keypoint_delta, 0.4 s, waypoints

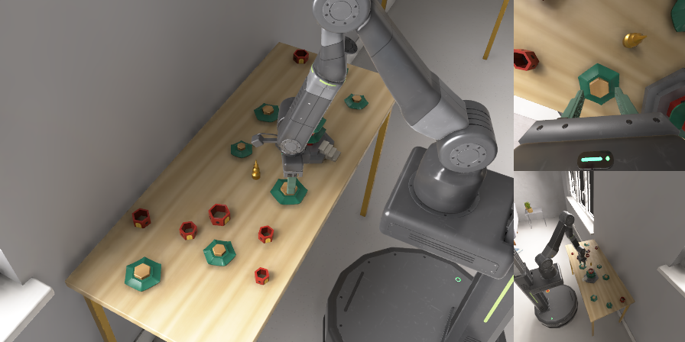R 88 1098 964, 0 100 0, -5 0 100, 57. Base. Camera 1852, 0 74 67, 100 0 0

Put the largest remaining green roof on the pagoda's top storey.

R500526500
